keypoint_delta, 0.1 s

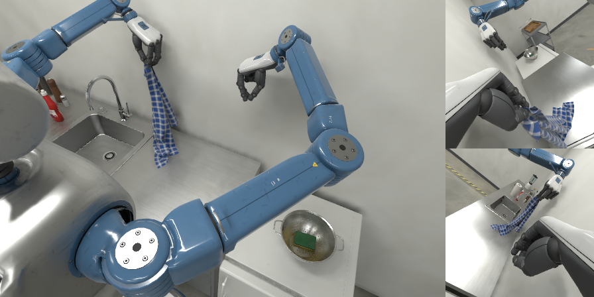R 125 582 863, -1 100 1, -90 -2 44, 0, tips 22 57 175, 34 74 178, 7 73 178, -14 60 81, -31 59 74. L -323 581 1101, 0 100 -1, -90 1 45, 0, tips 23 -50 175, 34 -66 177, 8 -63 174, -14 -61 79, -31 -60 72. Camera 1149, 2 72 69, 100 -3 0

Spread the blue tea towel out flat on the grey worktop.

R500501500500499500500499500t502523491i497488495m500489494r500499502l501499502 L500500499500501502500501502t502474490i495513494m499509494r500500500l501501500
